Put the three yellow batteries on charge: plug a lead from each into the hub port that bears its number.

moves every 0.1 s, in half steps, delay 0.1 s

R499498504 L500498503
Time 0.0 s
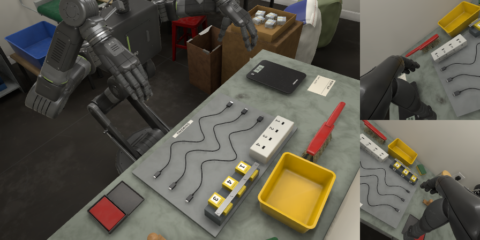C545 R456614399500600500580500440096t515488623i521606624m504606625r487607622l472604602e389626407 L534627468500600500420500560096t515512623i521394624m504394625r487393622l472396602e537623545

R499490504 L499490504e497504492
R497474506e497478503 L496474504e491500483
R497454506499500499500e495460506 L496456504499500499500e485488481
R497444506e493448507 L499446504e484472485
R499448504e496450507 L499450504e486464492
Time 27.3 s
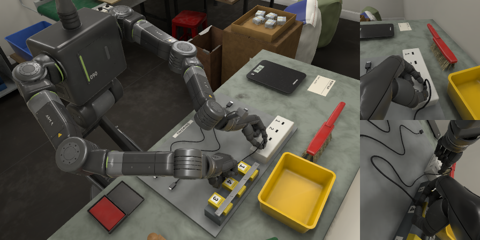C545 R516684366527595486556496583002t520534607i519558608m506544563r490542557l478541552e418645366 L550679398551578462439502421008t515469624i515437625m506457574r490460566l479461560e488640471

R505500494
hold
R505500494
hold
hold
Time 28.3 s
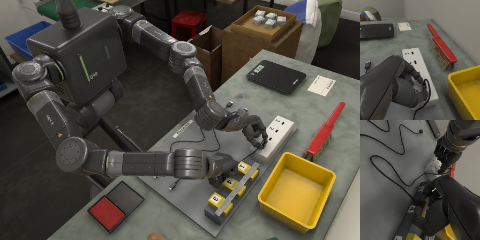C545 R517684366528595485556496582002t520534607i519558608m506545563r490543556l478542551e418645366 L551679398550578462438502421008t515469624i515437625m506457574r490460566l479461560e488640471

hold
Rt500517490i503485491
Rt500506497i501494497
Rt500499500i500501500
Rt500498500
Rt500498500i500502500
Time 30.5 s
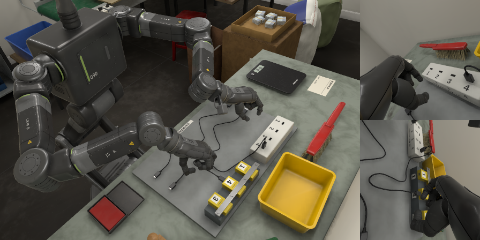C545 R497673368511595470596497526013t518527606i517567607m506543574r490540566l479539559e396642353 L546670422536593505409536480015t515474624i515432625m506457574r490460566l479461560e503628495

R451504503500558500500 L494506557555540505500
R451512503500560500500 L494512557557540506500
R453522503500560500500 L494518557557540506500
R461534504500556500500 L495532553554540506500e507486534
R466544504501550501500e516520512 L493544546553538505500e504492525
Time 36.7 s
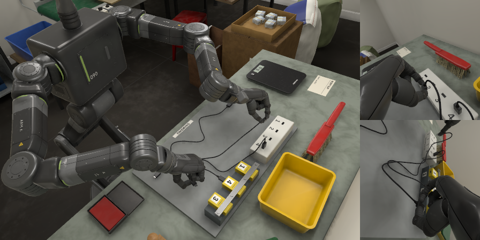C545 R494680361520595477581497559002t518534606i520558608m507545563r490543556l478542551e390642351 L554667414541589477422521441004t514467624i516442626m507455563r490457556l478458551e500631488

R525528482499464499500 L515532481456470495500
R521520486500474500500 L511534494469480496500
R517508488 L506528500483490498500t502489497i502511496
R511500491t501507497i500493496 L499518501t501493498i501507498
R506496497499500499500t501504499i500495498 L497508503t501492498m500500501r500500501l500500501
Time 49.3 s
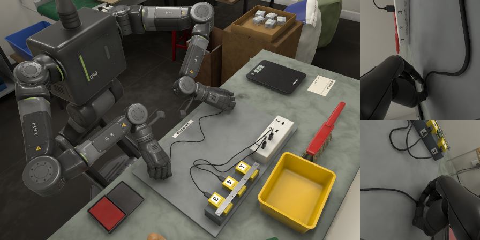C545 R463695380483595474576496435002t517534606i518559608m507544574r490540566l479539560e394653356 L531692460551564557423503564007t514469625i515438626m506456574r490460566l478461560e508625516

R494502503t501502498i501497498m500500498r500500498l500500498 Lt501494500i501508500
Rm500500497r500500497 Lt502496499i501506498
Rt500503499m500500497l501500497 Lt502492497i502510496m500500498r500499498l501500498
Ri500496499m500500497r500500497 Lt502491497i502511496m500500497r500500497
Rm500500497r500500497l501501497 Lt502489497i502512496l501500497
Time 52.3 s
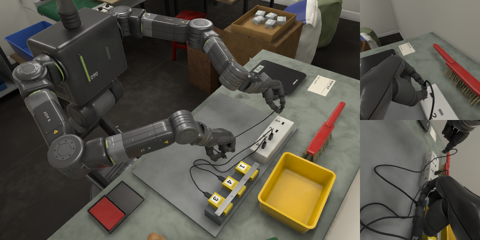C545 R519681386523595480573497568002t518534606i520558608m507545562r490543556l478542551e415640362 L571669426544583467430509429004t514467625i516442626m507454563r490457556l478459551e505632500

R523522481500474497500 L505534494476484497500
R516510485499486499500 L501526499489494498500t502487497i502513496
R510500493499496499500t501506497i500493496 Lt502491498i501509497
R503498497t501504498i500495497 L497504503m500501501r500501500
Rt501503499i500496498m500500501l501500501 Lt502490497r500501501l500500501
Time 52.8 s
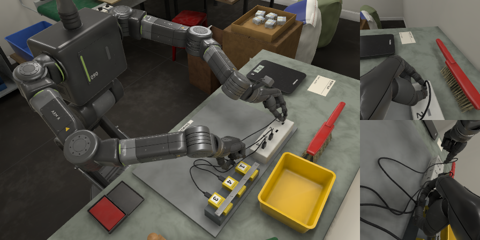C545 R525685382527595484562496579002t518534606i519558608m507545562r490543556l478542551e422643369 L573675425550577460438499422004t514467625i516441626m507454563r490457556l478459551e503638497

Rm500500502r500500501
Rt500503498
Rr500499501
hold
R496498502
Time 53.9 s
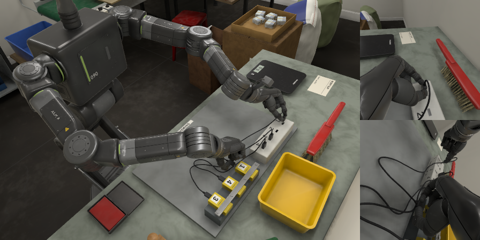C545 R525685382527595484562496579002t518534606i519558608m507545564r490542557l478542552e422643369 L573676425550577460438499422004t514467625i515441626m507455564r490458557l478459552e503639497

R504496496 L500508503
R504496498 L502504507
R503496497 L505502510
Rt499504498i500495497 L502500504
Rt499505498i501495497 L496500496
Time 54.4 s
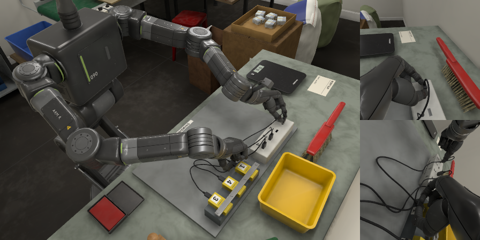C545 R526685381527595484562496579002t519534606i519558608m507545564r490542557l478542552e424642370 L574677425550577460438499422004t515467625i516441626m507455564r490458557l478459552e503640497

Rt499506498i501494497m500500499r500501499 L490500490t500488497i502511497m500500501e497494489
Rt499507497i501493496l500500499 L488500489t500490497i502510497
Rt499508497 L496498496
Ri501492496m500500499 L502498504t502491498
Rr500500499 Lt502489497i501512496
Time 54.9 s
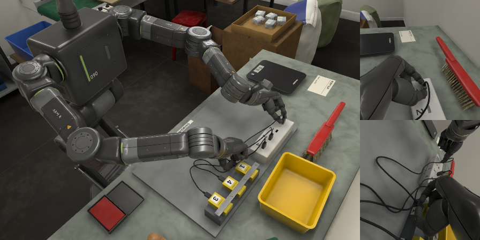C545 R526685381527595484562496579002t519534606i518558608m507545563r490543556l478542551e424642370 L573678424550577460438500422003t513466625i516440627m507455565r490458557l478459552e503639496

Ri502492496 Lt503490498i501510497m500500499
hold
hold
Lm500500501
hold
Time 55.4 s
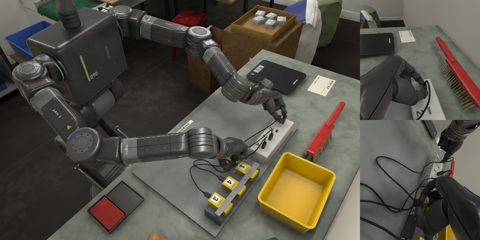C545 R526685381527595484562496579002t518534606i519557608m507545563r490543556l478542551e424642370 L573677424550577460438499422004t514467625i516441626m507455564r490458557l478459552e503639496

hold
Rt500514493i502487492m500500501r500500501l501500501 Lt502485495i502515495r500500501
R500498497500498500500t501521488i503481487 L501500501t502479492i503521492m500500499r499500500
R501498496t501521487i504481486 L501502501497500503500t502478492r499500499
R504496493500496500500t502522487i505480486r500500499 L503504503493500505500i504521492m500500498l500500499
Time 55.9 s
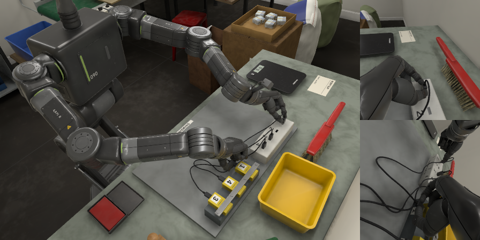C545 R526685381527595484561496579002t518534607i518558608m507545563r490543557l478542551e424642370 L573678424550577460438499422003t514466625i515441626m507455565r490458558l478459552e503639496

R505498491m500500499l500500499 L502506504492500506500t502478492i504523491
R507498490 L503508503495500506500t503474489i505527488r500499499
R508500488 L501508501501500501500t504470487i503530485
R509500487 L501510499508500494500t504466485i501532483
R509500487 L498512496512500490500t506463482i505536480
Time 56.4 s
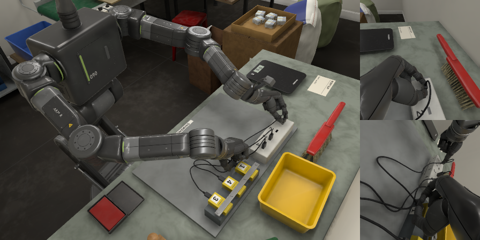C545 R527684381527595485559496580002t520534607i518558608m507545563r490543556l478542551e426642372 L573678425547577457438494422002t514466625i518442626m507455563r490457556l478459551e503639497

L495514493517500488500t507460479i508538478
L498514493
L503514497501500501500t506460479
Rt498521486 L503516500495500506500i508539477
L503516503493500507500
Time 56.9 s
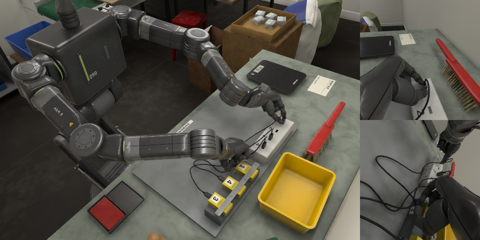C545 R527684380527595485559496580001t521535607i518558608m507545563r490543556l478541551e426642373 L573679424553576462438504422002t515465624i516441626m507455563r490457556l478459551e502640494

L503516500
hold
L501512499500500503500
L501510499
hold
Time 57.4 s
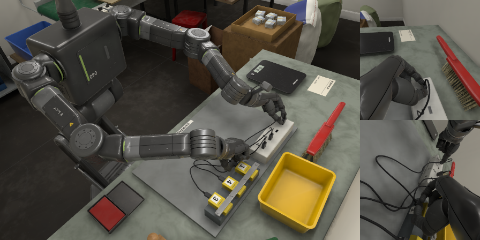C545 R527684380527595485559496580001t521535607i518558608m507545563r490543556l478541551e426642373 L573680424551576460438500422002t515465624i516441626m507455563r490457556l478459551e502641495

hold
R508500488500498500500
R508502488500496500500
R508502488500494500500
hold
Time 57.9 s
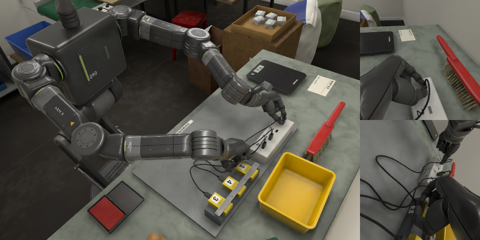C545 R528684380528595485558496582001t521535607i518558608m507545563r490543556l478541551e427641373 L573680424550577460438500422002t515465624i516441626m507455563r490457556l478459551e502641495

R504502493499498499500
Rt497521487i505479485
hold
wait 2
R503500494 L500506500
R500498497 L500502500
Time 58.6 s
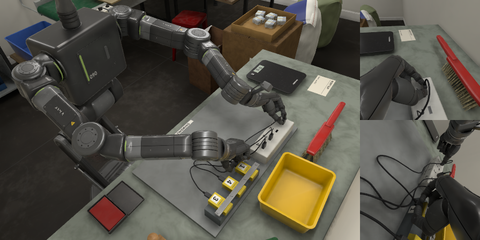C545 R528684380528595485556496583001t521535607i518558608m507545563r490543556l478541551e427641374 L573680424550577460438500422002t515465624i516441626m507455563r490457556l478459551e502641495

R499498499 L500498500
R496498502 L500494500
L499494501
L499494501
Lt505467485i506533483m500499499r500500499l500499499
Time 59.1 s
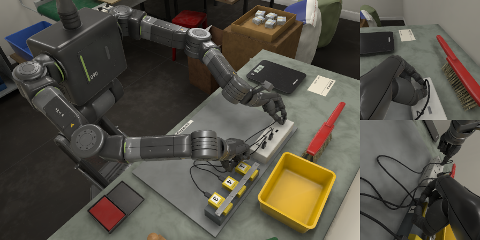C545 R527684380528595485556496582001t520535607i518558608m507545563r490543556l478541551e426642372 L573680424550577460438499422002t514465624i516441626m507455563r490457556l478459551e502640496

Rt497521486i505479484 Lt503475490i504526489m500499498r500499498
Lt503480493i503521492
Rt498511494i503488493 Lt501490497i501511497m500501500r500499500
R497498500t501500500i500499500 Lt501500500i500501500m500501501r500501501l500501501
Rt500499500i498501500 Lt501501500i501500500
Rt501498500i495502500 Lt501501500i501499499m500500501
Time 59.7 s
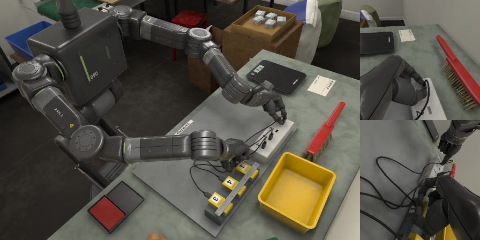C545 R527684380528595485557496582001t519534607i523557609m507545563r490543556l478541551e426642372 L573679424550577460438500422004t513466625i515440627m507455562r490456555l477458550e502640496

Rt500498500i498502500 Lt500501499i500499499
Lt501502499i500498499
Lt501503499i499496499m500500503r500500503l501501502
Ri500501500m500500501r500500501 Lt501502500i499498500m500500504r500501504l501501503
Rt499501500i500501499m500499505r500497503l500499501 Lt501500501m500503506r500503504l501502506
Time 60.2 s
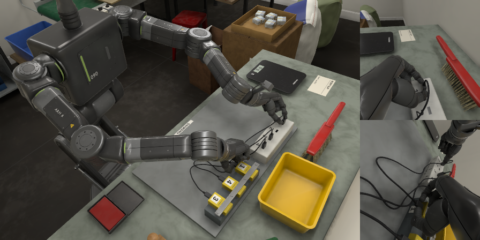C545 R527685380528595485556496583005t520532607i518560609m507545563r490543556l478541551e426642372 L573679424550577460438500422008t514470624i516437626m507455564r490457557l477459552e502640496

Rm500498507r500498506l500498505 Li500501500m499501507r500502505l501500504
Rm500499507r500500504l500499504 Lm499499504r500500504l500500503
Rm500500505r500500504 Lt500499500m499499504r500500504l501500502
Rt499501499l501500502 Lr500500502l500500502
Rt499503499i501497500m499500504r500499505l501499505 Lm500500502r500500502
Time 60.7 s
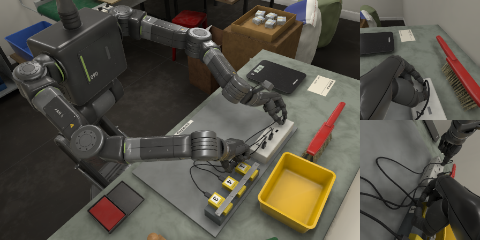C545 R527685380528595485556496583005t519532607i518561608m507543571r490541561l478540555e426642372 L573679424550577460438500422008t515470625i515437626m506456571r490459564l478460557e502640496

Rt499505499i501495500 Lm500500502l500500501
Rt499500500 Lr500500501
Ri500499499 Lm500500501
Rt500502498i500497498m500500498r500500499l500500499 Ll501501500
Rt501504498m500500497r500500497l500500497
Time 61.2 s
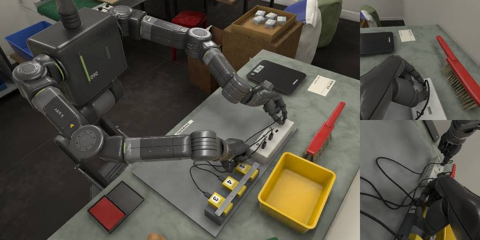C545 R527684380528595485556496583003t517533607i519558608m506543574r490540566l479539560e426642372 L573679424550577460438500422008t515469625i516437626m506457574r490460566l478460559e502640496

Rt501505498l501500497
Ri501497498m500500497r500500497
Rm500500497r500500497l501501498
Rm500500497l500500498
Rm500500497r500500497l500500498
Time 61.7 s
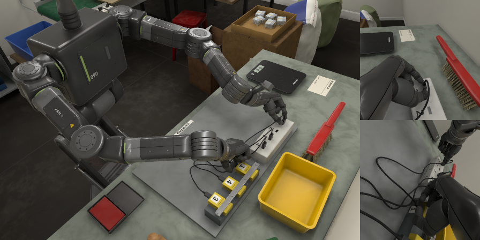C545 R527685380528595485556496583001t518534606i519558608m506543570r490540562l479539556e426642372 L573679424550577460438500422008t515469625i516437626m506456574r490460566l479461559e502640496

Rm500500497r500500497l500500498
Rt501509496i501492496r500501498
R499498501t502516491i503485491m500501498l500501499
R500498500t503521487i504481487r499501499l500501499
R503498497m500501498r499501498
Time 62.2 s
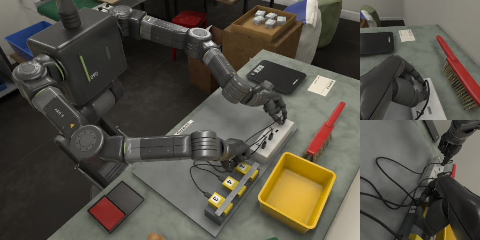C545 R527685380528595485556496583001t518534606i518558608m506544566r491541559l479540553e426642372 L573679424550577460438500422008t515469625i516437626m506456574r490460566l479461559e502640496

R504498496m500501498l500501498
R504498493500500500500r500501498
Ri504481488m500500498
R504498493
R504500493
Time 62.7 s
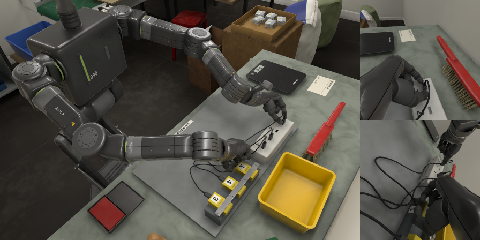C545 R528684380528595486556496583002t520535606i519558607m506545563r490542556l478541551e427641374 L573679424550577460438499422008t515469625i516437626m506456574r490460566l479461559e502640496

hold
hold
R501498496
R499498499
R497498500t500521486r500501499l500501500
R496498502
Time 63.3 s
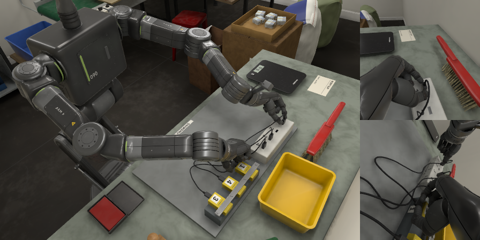C545 R528684380528595486556496583001t520535607i519558608m506545562r490542556l478541551e427641374 L573679424550577460438499422008t515469625i516437626m506456574r490460566l479461559e502640496

hold
R496498502
hold
hold
hold
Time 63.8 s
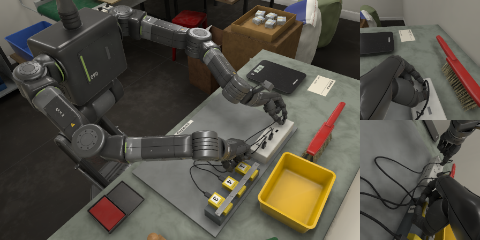C545 R528684380528595485556496583001t520535607i519558608m506545562r490543556l478542551e427642373 L573679424550577460438500422008t515469625i516437626m506456574r490460566l479461559e502640496

Rt499517490i503485491
Rt500506497i501494497
Rt500499500i500501500
Rt500498500
Rt501498500i500502500
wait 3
R494484503t500498500i500503500 L492486506t500502500i499498500
R489468506t499494501i499507500m500499504r500499504l501498502 L483472512t500505500i499495500
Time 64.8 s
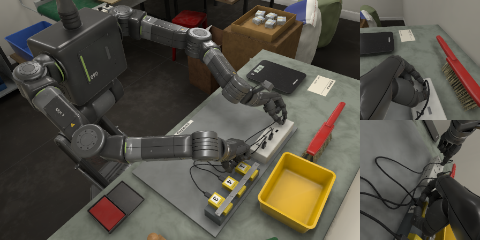C545 R528684380528595485556496583005t520533607i518560608m506545562r490543556l478542551e427642373 L573679424550577460438500422008t515469625i516437626m506456574r490460566l479461559e502640496

R481444509500506500500t498495501m500498507l500499503e482474475 L477450522506504500500e514474529
R472430512500516500500t497496500m500499509r500498507l501498505e470466464 L473436532516512501500i500497500e517462538
R457424514500530500500t498499499i500501500l500499503 L472426542530522503500e517456549
R441430519500538500500m500501505r500500504 L471430552540530504500e518452552
R424448523501542501500r500500502l500500502 L467446568544530505500
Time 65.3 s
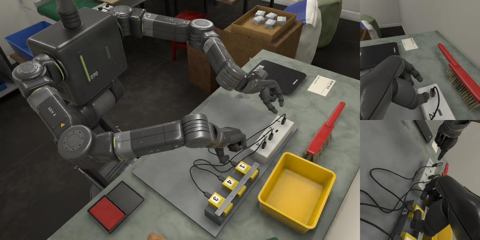C545 R522672382526595482565496576013t518527607i517567608m506543571r490541562l479540556e420636365 L568667430547581464432507427015t515474625i515433626m506456575r490460566l479461559e506633505

R412460527501540501500r500500502 L462460579541528505500
R411474529501536501500 L459474582537526504500
R418480527501532501500r500500502l500500502 L463478575531524504500
R437486521500524503500 L471484558524518503500
R458490513500516503500 L482492538516512504500
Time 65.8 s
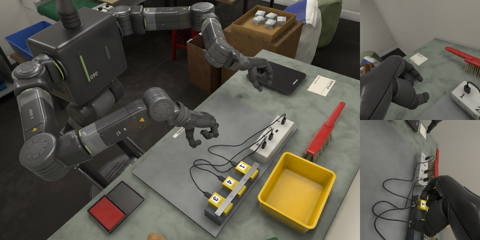C545 R502662388519595475586496551013t518527606i518567608m506544574r490541565l478540558e403630354 L559658449538591483417526451015t515474625i515433626m506456575r490460566l479461559e509626523

R479494508l501499501 L491496519
hold
hold
hold
hold
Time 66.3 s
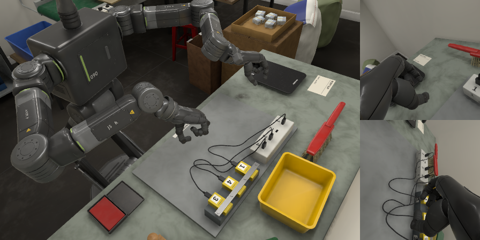C545 R497661389516595474589497545013t518527606i518567608m506544574r490541566l479539560e401629353 L557657454535593488414527458015t515474625i515433626m506456575r490460566l479461559e509625528

L497496500501500499500
hold
R497498500
hold
hold
hold
